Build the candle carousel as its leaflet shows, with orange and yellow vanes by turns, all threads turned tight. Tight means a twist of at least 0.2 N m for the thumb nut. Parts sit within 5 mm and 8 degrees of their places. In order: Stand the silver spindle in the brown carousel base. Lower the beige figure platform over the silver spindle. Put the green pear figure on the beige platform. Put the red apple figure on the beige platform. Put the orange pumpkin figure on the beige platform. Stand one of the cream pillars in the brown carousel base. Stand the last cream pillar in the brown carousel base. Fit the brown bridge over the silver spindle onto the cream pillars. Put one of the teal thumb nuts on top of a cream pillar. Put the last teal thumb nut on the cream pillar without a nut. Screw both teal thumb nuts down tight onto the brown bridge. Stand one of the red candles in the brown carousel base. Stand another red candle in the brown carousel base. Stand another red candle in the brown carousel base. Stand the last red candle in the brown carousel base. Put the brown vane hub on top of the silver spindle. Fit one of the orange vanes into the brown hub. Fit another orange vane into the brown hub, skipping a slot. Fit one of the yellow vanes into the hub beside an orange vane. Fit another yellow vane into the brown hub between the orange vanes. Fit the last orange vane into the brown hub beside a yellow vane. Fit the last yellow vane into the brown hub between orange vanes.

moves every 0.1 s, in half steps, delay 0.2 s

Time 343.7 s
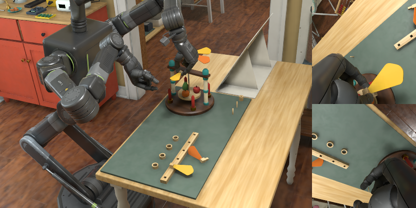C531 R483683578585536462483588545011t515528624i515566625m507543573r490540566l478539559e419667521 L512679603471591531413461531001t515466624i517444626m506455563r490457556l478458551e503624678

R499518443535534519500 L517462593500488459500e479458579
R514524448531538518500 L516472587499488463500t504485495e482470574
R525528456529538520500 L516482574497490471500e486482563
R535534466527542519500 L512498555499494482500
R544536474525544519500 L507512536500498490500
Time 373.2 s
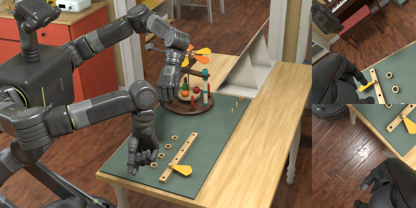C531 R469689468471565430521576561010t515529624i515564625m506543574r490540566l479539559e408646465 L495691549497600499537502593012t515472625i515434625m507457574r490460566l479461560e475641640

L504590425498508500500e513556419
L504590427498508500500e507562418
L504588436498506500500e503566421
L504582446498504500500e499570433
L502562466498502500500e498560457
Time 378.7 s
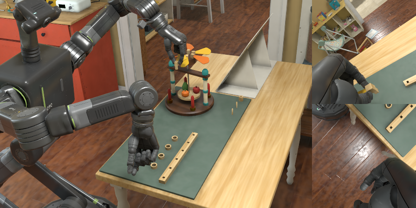C531 R469689468471565430521576561010t515529624i515564625m506543574r490540566l479539559e408646465 L508664600503600495405505529000t515463624i516441625m507455562r489457556l478458551e451631681

L507444569500446500500e496496499
L509444571500446502500
L509446573500448502500
L507452579500450502500
L509462583498450502500
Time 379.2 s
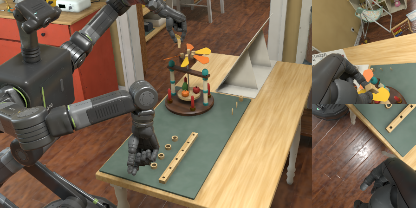C531 R469689468471565430521576561010t515529624i515564625m506543574r490540566l479539559e408646465 L511649619505600495402504480000t515463624i516441625m507455562r489457556l478458551e448629682

L509486583498454502500e488500512
L507512579500458502500
L506548564500460502500
L505576548500462500500
L503590529498464500500
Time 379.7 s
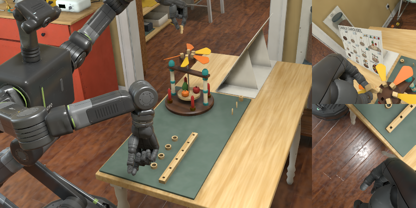C531 R469689468471565430521576561010t515529624i515564625m506543574r490540566l479539559e408646465 L513650640506600494419502442000t515463624i516441625m507455562r489457556l478458551e445632687

L497588514498470500500e504526511
L497570506500480500500
L496546501500488500500
L496524499
hold
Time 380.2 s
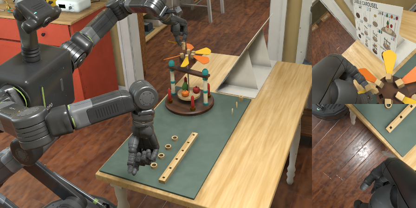C531 R469689468471565430521576561010t515529624i515564625m506543574r490540566l479539559e408646465 L514669645508600495434501425000t515463624i516441625m507455562r489457556l478458551e446638689

hold
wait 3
L496496497
L497494495
hold
L498496500
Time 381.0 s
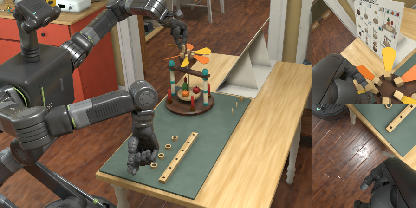C531 R469689468471565430521576561010t515529624i515564625m506543574r490540566l479539559e408646465 L514671644508600495435501424000t515463624i516441625m507455562r489457556l478458551e447639690

hold
L498498500
L496500497504500503500
L497500495506498503500
L497500495507498503500
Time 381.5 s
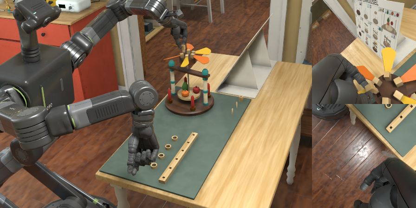C531 R469689468471565430521576561010t515529624i515564625m506543574r490540566l479539559e408646465 L514671644508600495435501424000t515463624i516441625m507455562r489457556l478458551e447639689

L497500495507500503500
L497500495507500503500
L496502497507500503500
L498504498507500503500
L498504498506500503500
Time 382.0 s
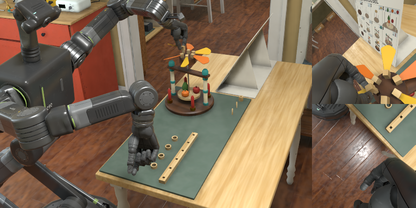C531 R469689468471565430521576561010t515529624i515564625m506543574r490540566l479539559e408646465 L514672644504600501435504424000t515463624i516441625m507455562r489457556l478458551e449637687

L496508497504500501500
L496510499
hold
hold
hold
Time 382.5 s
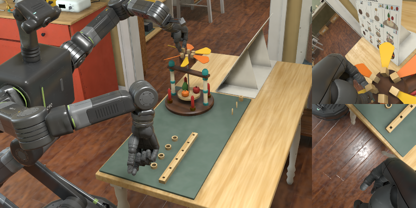C531 R469689468471565430521576561010t515529624i515564625m506543574r490540566l479539559e408646465 L513675643502600506435506424000t515463624i516441625m507455562r489457556l478458551e450637686

L496504497
L496508497
L498510500
L498508500
L498504500
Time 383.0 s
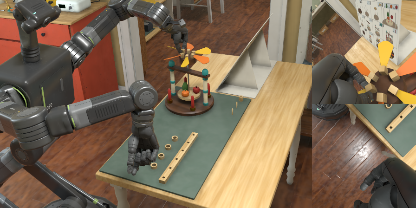C531 R469689468471565430521576561010t515529624i515564625m506543574r490540566l479539559e408646465 L513676643502600505435506424000t515463624i516441625m507455562r489457556l478458551e450638686

hold
hold
L496498497500494500500
L494498497500488500500
L496496497500490500500
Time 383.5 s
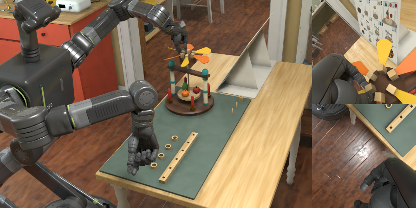C531 R469689468471565430521576561010t515529624i515564625m506543574r490540566l479539559e408646465 L513677643502600505436506424000t515463624i516441625m507455562r489457556l478458551e450638686

hold
hold
L496498499
Lt502489496i502511496
Lt501496499i501504499
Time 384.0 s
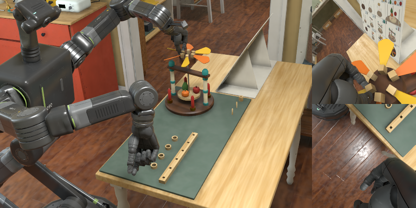C531 R469689468471565430521576561010t515529624i515564625m506543574r490540566l479539559e408646465 L513677643502600505440506420000t515463624i516441625m507455562r489457556l478458551e451637684

Lt500501500i500499500
Lt500501500
Lt500502500i499498500
Lt500502500i499498500
Lt500503500i499497500
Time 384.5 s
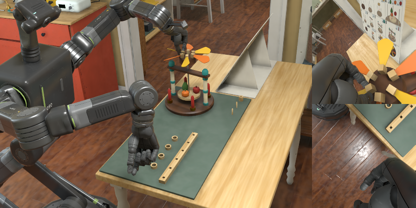C531 R469689468471565430521576561010t515529624i515564625m506543574r490540566l479539559e408646465 L513677643502600505440506420002t515465625i516440626m507455562r489457556l478458551e451637685

Lt500504500i500499500m500500502r500501502l500501501
L498494498t500503500m500503504r501504503l501503503
L498480498m500501507r500501505l501502505e497486495
L496462497m500500504r500501503l500501503
L491454492504502499500m500500503r500499505l500500502
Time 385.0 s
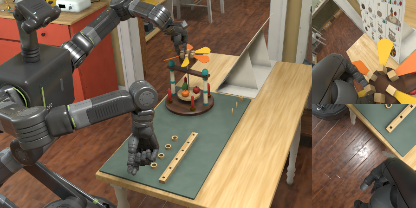C531 R469689468471565430521576561010t515529624i515564625m506543574r490540566l479539559e408646465 L513677643502600505440505420007t515469625i515437626m507457565r490459558l478461553e451636684

L487458483508508500500m499499504l500499503
L478466467516516501500
L465474451526524505500m499499503r500500502l501500502
L458482441533532506500m500500502e510460457
L457488439539538509500r500501501l500500501e510456449
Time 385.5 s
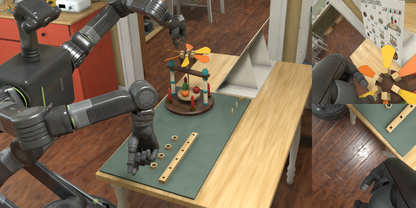C531 R469689468471565429521576561010t515529624i515564625m506543574r490540566l479539559e408646465 L510667639502599514433512426008t515469625i515437626m506456572r490459564l478460558e452630679

L457494439542538514500m500500501r500501501l500500501e513458443
L456498441542538516500m500500501e512458437
L456500441541536520500e509456432
L456502441541534522500e506458426
L458504441535528521500e504462423
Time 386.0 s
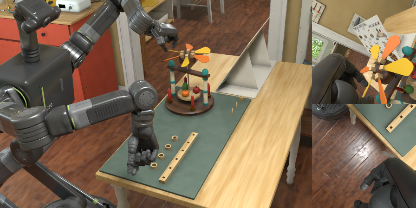C531 R469689468471565430521576561010t515529624i515564625m506543574r490540566l479539559e408646465 L500665625502589545413524456008t515469625i515437626m506456574r490460566l478461559e454621668

L459502445529522518500e501468429
L465502457520516514500e499474441
L475502469512510510500e492478456
L487500485e493484474
hold
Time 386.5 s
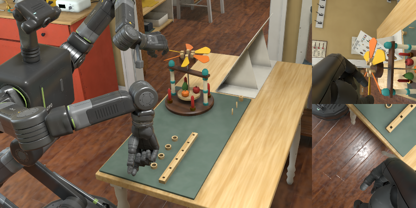C531 R469689467471565430521576561010t515529624i515564625m506543574r490540566l479539559e408646465 L489666610502571570402516486008t515469625i515437626m506456574r490460566l478461559e454610647

L498498502
hold
hold
hold
hold
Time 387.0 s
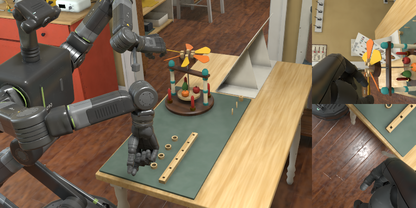C531 R469689468471565430521576561010t515529624i515564625m506543574r490540566l479539559e408646465 L488666609501571571402515487008t515469625i515437626m506456574r490460566l478461559e453609646

hold
hold
hold
hold
hold
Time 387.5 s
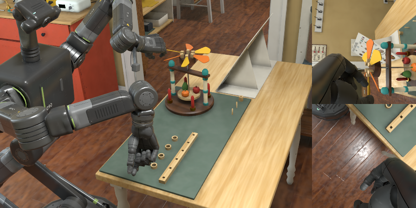C531 R469689467471565430521576561010t515529624i515564625m506543574r490540566l479539559e408646465 L488666609501571571402515487008t515469625i515437626m506456574r490460566l478461559e453609646

hold
hold
hold
hold
hold
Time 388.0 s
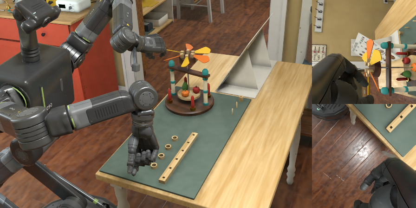C531 R469689467471565430521576561010t515529624i515564625m506543574r490540566l479539559e408646465 L488666609501571571402515487008t515469625i515437626m506456574r490460566l478461559e453609646

done
